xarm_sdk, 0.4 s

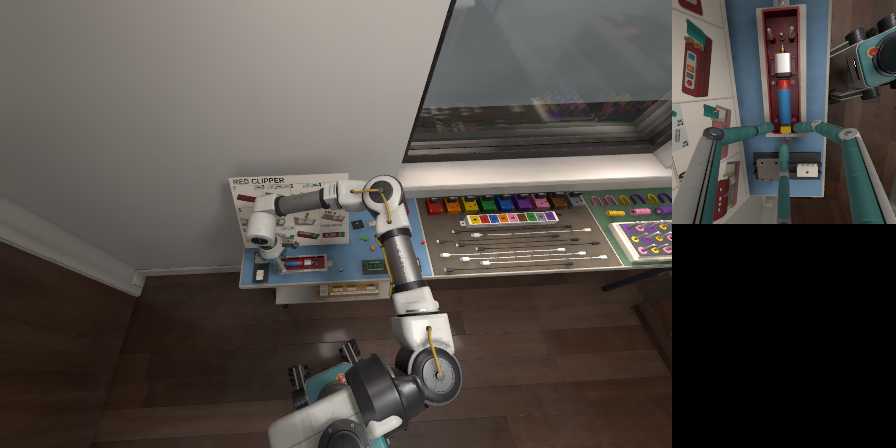R 540 20 39, 5 -2 -100, -62 79 -5, 32, tips 0 -25 199, 20 11 199, -17 10 199. Base. Head -22 60. Camera 101 -30 1012, 46 -19 -87, -38 -92 0
arm.set_servo_cartesian([539.8, 19.7, 38.8, -177.1, 1.6, -141.8])
arm.set_gripper_position(156)
arm.move_thumb(0.0, -24.6, 199.5)
arm.move_index(20.2, 11.3, 199.1)
arm.move_middle(-17.2, 9.7, 198.7)
base.move(0.0, 0.0, 0.0)
head.move(-22.5, 60.1)

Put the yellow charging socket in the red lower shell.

arm.set_servo_cartesian([537.9, 20.7, 57.7, -177.1, 1.6, -141.8])
arm.set_gripper_position(120)
arm.move_thumb(0.0, -20.6, 198.8)
arm.move_index(16.0, 9.3, 198.3)
arm.move_middle(-13.1, 7.6, 198.2)
base.move(-0.1, 0.1, 0.0)
